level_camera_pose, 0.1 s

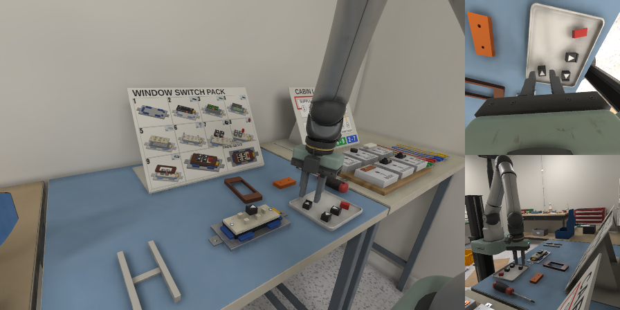R 218 303 534, 0 100 0, 78 0 -63, 28. Camera 346, 2 36 93, 100 -6 0
R555576383500600500578500437028

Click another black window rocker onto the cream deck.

R554577383500600500578500438028
